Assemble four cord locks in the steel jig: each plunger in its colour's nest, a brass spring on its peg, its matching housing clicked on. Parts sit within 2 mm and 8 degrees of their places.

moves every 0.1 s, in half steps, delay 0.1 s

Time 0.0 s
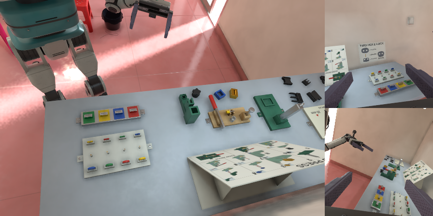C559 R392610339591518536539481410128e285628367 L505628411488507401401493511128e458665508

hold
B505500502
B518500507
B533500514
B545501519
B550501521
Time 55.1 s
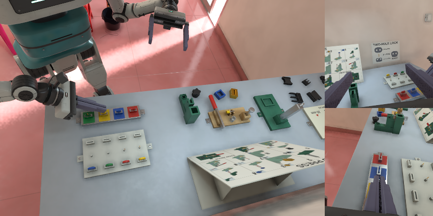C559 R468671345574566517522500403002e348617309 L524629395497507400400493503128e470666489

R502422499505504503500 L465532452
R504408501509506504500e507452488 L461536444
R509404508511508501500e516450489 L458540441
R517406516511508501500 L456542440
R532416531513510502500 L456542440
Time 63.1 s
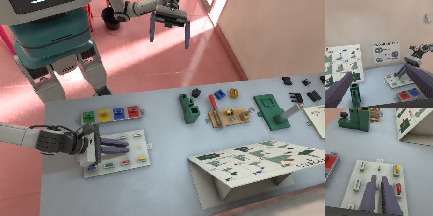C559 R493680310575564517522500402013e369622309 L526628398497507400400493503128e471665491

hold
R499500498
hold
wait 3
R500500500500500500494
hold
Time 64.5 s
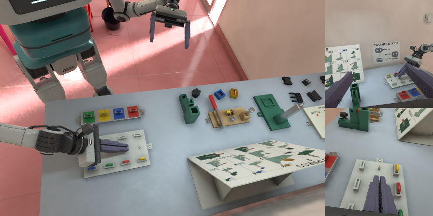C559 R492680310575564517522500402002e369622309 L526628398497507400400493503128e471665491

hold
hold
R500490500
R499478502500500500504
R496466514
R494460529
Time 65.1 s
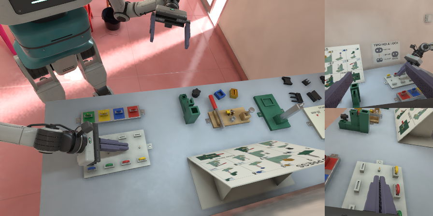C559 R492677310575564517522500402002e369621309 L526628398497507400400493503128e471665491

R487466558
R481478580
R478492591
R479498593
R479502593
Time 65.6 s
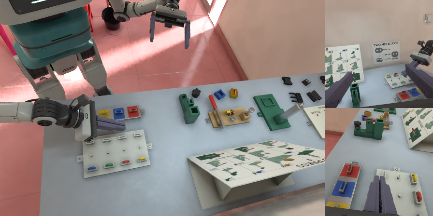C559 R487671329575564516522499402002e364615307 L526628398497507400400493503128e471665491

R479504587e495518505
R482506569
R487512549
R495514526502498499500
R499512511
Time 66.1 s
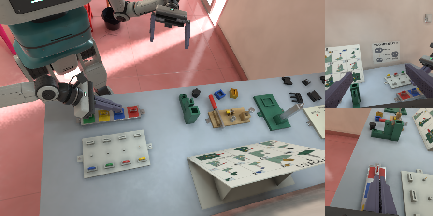C559 R483673348575564517522500402002e363621309 L526628398497507400400493503128e471665490

hold
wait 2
R499500498
R499502498
R499504498
R500506500
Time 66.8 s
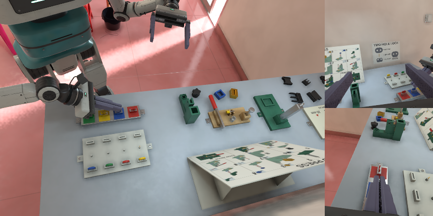C559 R482674349575563518523500403002e362622309 L526628398497507400400493503128e471665490

R500506500
hold
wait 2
R500502500
R500504500
R500504500
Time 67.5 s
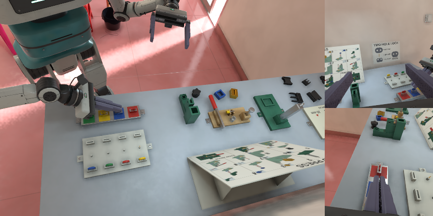C559 R483675349575563518523500403002e362623310 L526628398497507400400493503128e471665490

R500504500
hold
hold
R499504498499500502511
hold
hold
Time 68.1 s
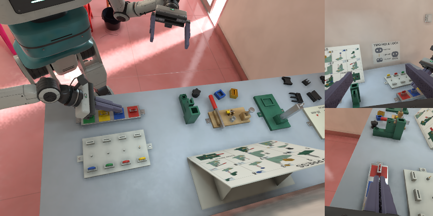C559 R483676349575564518523500403002e362623310 L526628398497507400400493503128e471665490

hold
hold
hold
R500494500
R503484497
R512478482
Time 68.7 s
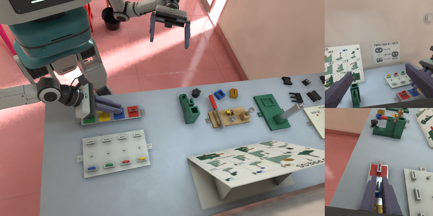C559 R483676349575564517523500403013e363623310 L526628398497507400400493503128e471665490

R525478464
R538484443501500498500e522466490
R548492426e531466491
R556496418e539480497
R557498415e544490502
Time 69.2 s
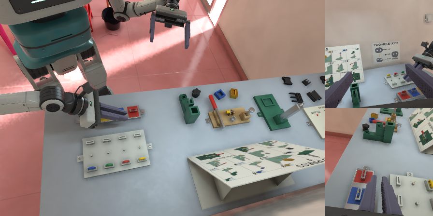C559 R491671336575563518523500403013e368616307 L526628398497507400400493503128e471665491

R554506418
R550516421
R541530439499502498500
R523542464
R510542483
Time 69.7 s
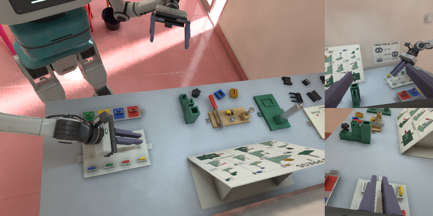C559 R505674315576563518523501403013e380618310 L526628398497507400400493503128e471665491

R502526493
R500510500
hold
R500502500
hold
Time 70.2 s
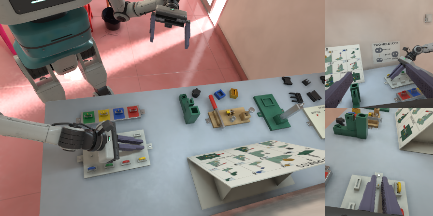C559 R506680313576563517522500402013e382622312 L526628398497507400400493503128e471665491

hold
hold
R500500500500500500494
hold
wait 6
R500500500500500500495
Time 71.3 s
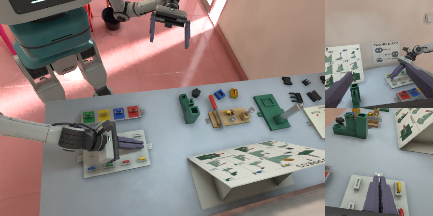C559 R506680313576563517522500402004e382622312 L526628398497507400400493503128e471665490

hold
hold
hold
R500490500
R499478502500500500504
R498466513
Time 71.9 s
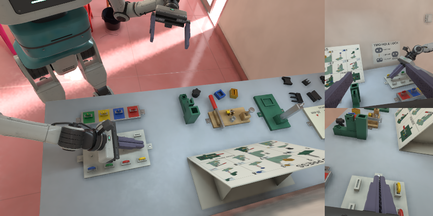C559 R506679313576563517522500402002e382622312 L526628398497507400400493503128e471665490

R494460529
R487466556
R481478580
R480492591
R481498593
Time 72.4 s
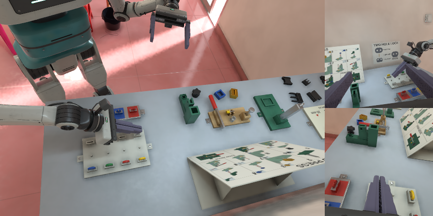C559 R503671328576563517522499402002e379615309 L526628398497507400400493503128e471665490

R480500591
R479504587
R485508571
R489512551500498500500
R493514527
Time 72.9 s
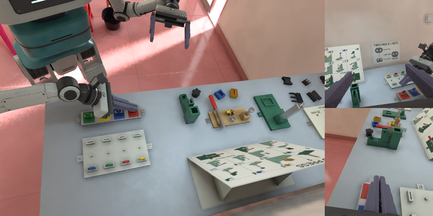C559 R498672350576563517522500402002e377619310 L526628398497507400400493503128e471665490

R498512509
hold
hold
R500500500
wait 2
R500504500
R500508500
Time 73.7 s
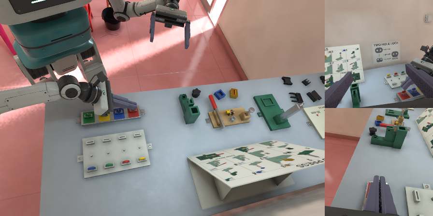C559 R497674352576563518523500403002e378622311 L526628398497507400400493503128e471665490

hold
hold
hold
R500502500
R500504500
R500504500
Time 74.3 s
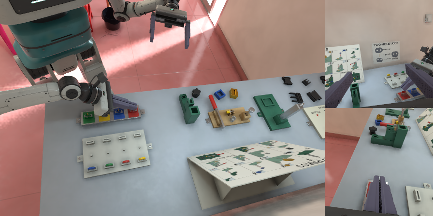C559 R497675352576563518523500403002e378623311 L526628398497507400400493503128e471665490

R500504500
R500504500
hold
hold
R500504500500500500511
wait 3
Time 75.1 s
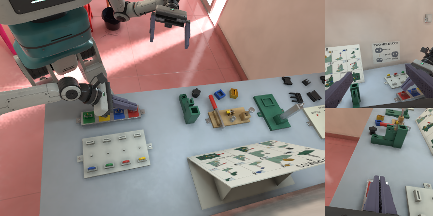C559 R497676352576562518523500403002e377623311 L526628398497507400400493503128e471665490

hold
hold
R499494498501500502505
R499482496
R496474485e493474490
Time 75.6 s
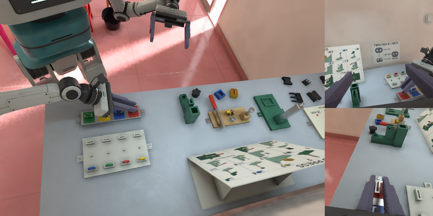C559 R497676352576563518523500403018e378623311 L526628398497507400400493503128e471665490

R488474464e481464485
R481480441e470460483
R476488422e462458484
R474492410501500502500e461462486
R472498408499500502500e464474491
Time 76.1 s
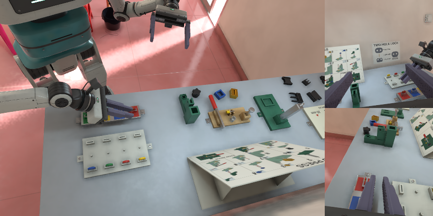C559 R494670340576563518523500403018e371614307 L526628398497507400400493503128e471665490

R472500408499500502500
R472502408
R472502410
R472504410501500502500
R473510412
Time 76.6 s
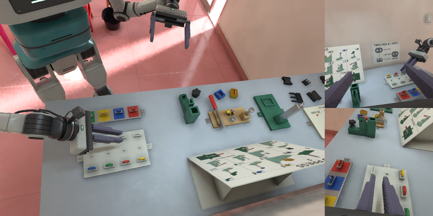C559 R486670314575564517523500403018e362611306 L526628398497507400400493503128e471665490

R475522418499500502500
R479534435
R490542463
R496540485
R499526496
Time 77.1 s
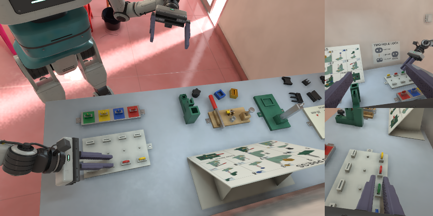C559 R480677295574565518523501403018e361617308 L526628398497507400400493503128e471665490

R499510498
hold
R500500500
hold
hold
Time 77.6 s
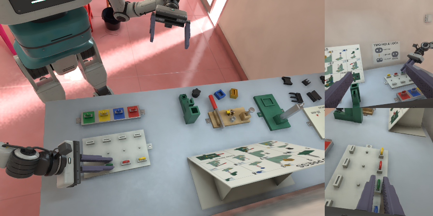C559 R480680294574565517523500403018e362619308 L526628398497507400400493503128e471665490

hold
R499500498
hold
hold
hold
hold
R500500500500500500482
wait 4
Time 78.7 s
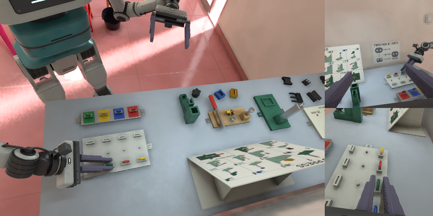C559 R480680294574565517523500403010e362619308 L526628398497507400400493503128e471665490

hold
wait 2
R500490500
R499478502
R493464512
R485456529
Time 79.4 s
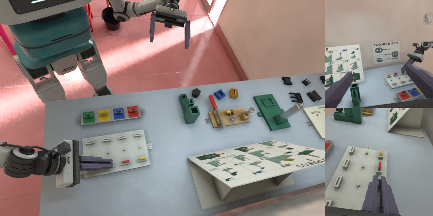C559 R480678294574565517522500403006e361618308 L526628398497507400400493503128e471665490

R470462554
R458476579
R452488588500500500500e443472504
R450496589e450476506
R451500591500498500500e453486509
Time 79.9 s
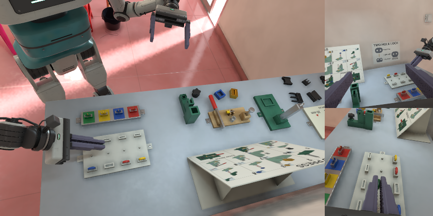C559 R471669310574566516522499402006e348610307 L526628398497507400400493503128e471665490

R451500591e455490511
R453502590
R456504585
R463506569
R473508551
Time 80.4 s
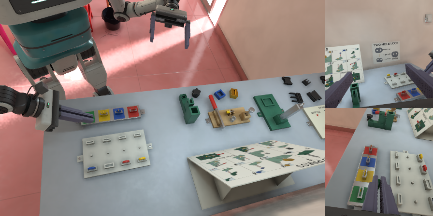C559 R457670335574566516522499402006e335608311 L526628398497507400400493503128e471665491

R485510529
R494510510
R499508502
hold
hold
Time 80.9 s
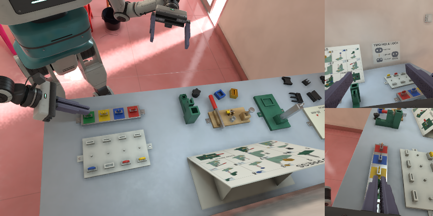C559 R453672342574566516522499403006e333610312 L526628398497507400400493503128e471665491

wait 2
R502500499
hold
R502504499
R500508500
hold
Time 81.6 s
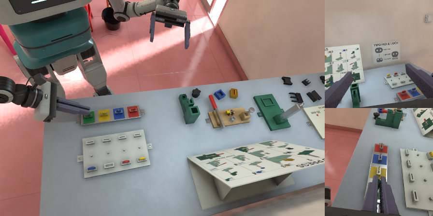C559 R453673342574566516522499403006e333611312 L526628398497507400400493503128e471665491

hold
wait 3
R498506501
R498512501
R500510500
hold
